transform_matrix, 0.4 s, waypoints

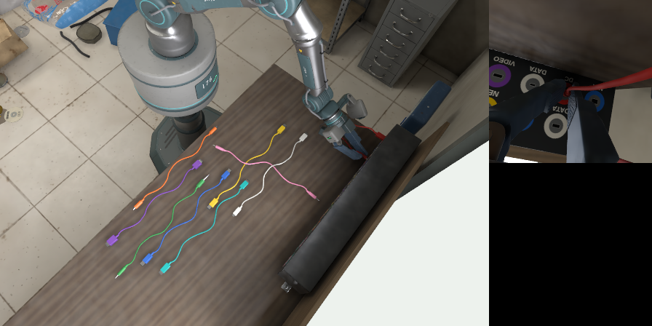R 779 -4 42, 85 -17 -49, 19 98 0, 10. Base. Camera 658 -609 1067, -18 34 -92, 87 50 1
matrix: -0.483 0.190 0.855 0.779 0.094 0.982 -0.165 -0.004 -0.870 0.000 -0.492 0.042; gripper: 0.010
base: 0.000 0.000 0.000

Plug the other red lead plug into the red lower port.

matrix: -0.588 0.190 0.786 0.790 0.112 0.982 -0.153 -0.007 -0.801 -0.002 -0.599 0.045; gripper: 0.000
